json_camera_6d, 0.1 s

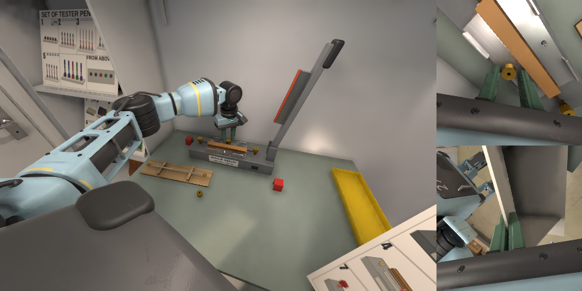R 398 203 71, -47 78 42, 82 21 53, 3. L 45 -29 662, 2 77 63, -94 23 -25, 29. Base. Head 37 39. Camera 484, 0 -78 -63
{"right": {"position": [0.398, 0.203, 0.071], "rotation": [-0.328, -0.594, 0.735, 0.819, 0.209, 0.534], "gripper": 0.003}, "left": {"position": [0.045, -0.029, 0.662], "rotation": [0.344, 0.590, -0.731, -0.939, 0.232, -0.255], "gripper": 0.029}, "base": [0.000, 0.000, 0.000], "head": [0.641, 0.681]}

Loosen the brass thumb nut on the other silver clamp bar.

{"right": {"position": [0.397, 0.203, 0.070], "rotation": [-0.328, -0.593, 0.735, 0.817, 0.213, 0.536], "gripper": 0.000}, "left": {"position": [0.044, -0.029, 0.662], "rotation": [-0.132, 0.629, -0.766, -0.991, -0.070, 0.113], "gripper": 0.029}, "base": [0.000, 0.000, 0.000], "head": [0.640, 0.680]}
